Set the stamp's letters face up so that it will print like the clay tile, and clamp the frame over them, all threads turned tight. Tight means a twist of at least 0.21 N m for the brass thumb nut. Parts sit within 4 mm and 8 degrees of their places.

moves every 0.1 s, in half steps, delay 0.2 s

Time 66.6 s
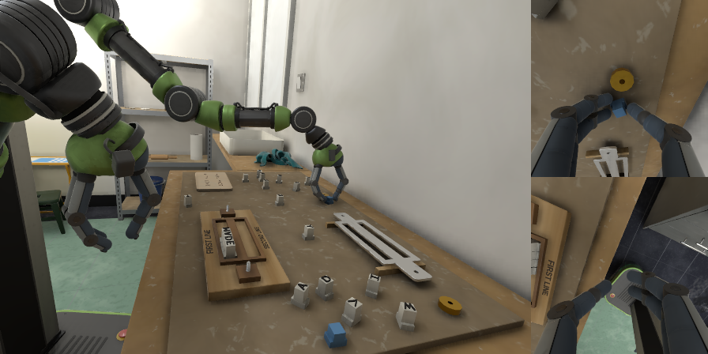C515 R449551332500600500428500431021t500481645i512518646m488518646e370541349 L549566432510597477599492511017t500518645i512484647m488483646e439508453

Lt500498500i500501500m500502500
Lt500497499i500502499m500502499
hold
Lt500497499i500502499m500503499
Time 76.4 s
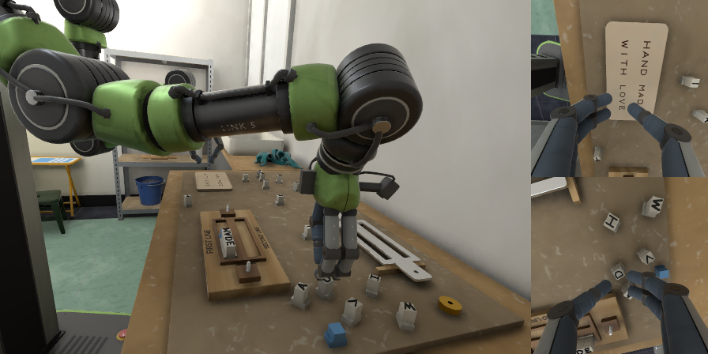C515 R522558332501600495511495401021t500481645i512518646m488518646e439507335 L452550459500600500598500522021t500520646i512481647m488481646e363541461

hold
L498498501
hold
hold
hold
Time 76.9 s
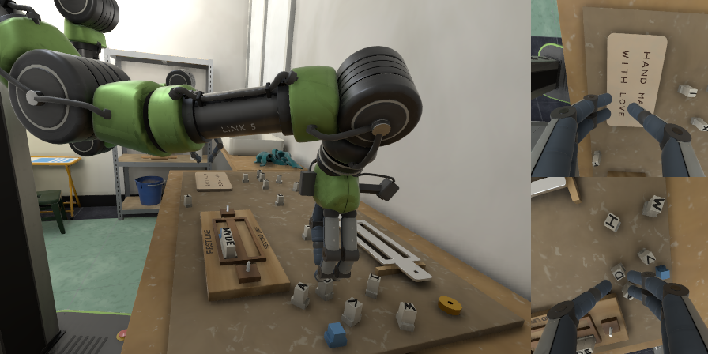C515 R522558332501600495511495401021t500481645i512518646m488518646e439507335 L452549460499600500597501522021t500520646i512481647m488481646e362541461

hold
L500500500
hold
hold
L498498500
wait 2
R498506500
R498516500500498500500
R496526499
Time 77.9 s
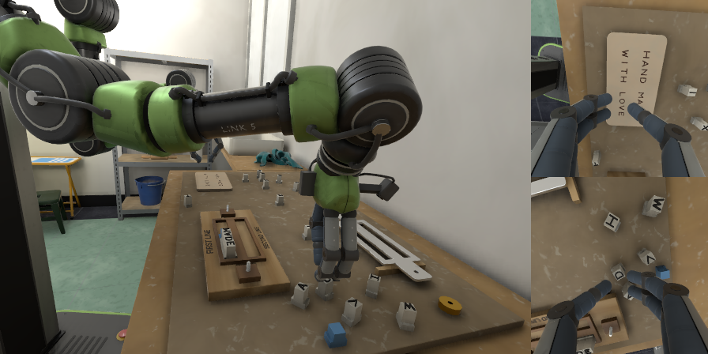C515 R522558332501600495511495401021t500481645i512518646m488518646e439507335 L452549460499600500597501522021t500520646i512481647m488481646e363541461

R496530499
R498526500
R498518500
hold
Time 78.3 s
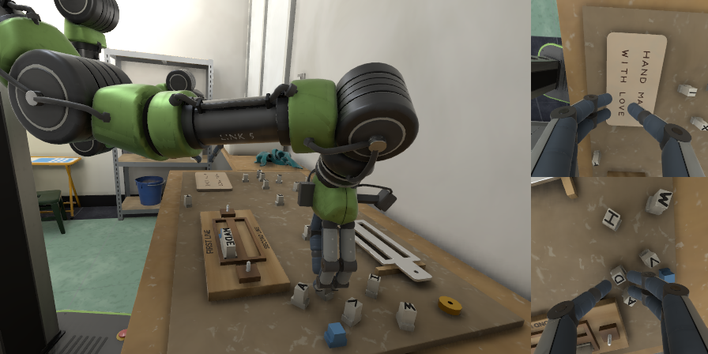C515 R522563331500600495512495401021t500481645i512518646m488518646e439507335 L452549460499600500597501522021t500520646i512481647m488481646e363541461

hold
R498500501
Rt500503500i500496500m500496500
Rt500504500
Rt500504500i500495500m500495500
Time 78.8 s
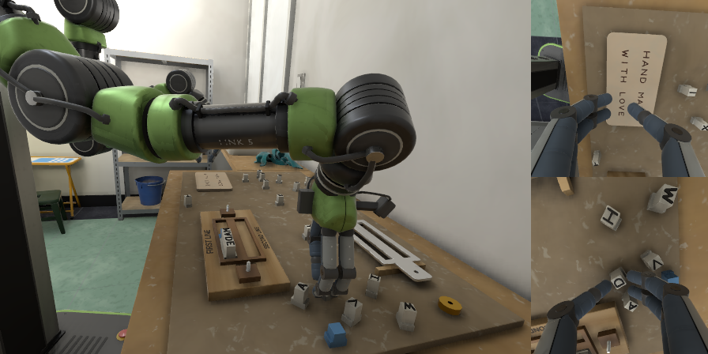C515 R522564331501600495512495401020t500481645i512518646m488518646e439507335 L452549460499600500597501522021t500520646i512481647m488481646e363541461

Rt500504500i500495500m500495500
Rt500504500i500496500m500496500
Rt500502499i500499499m500499499
Rt500503499i500497499m500499499
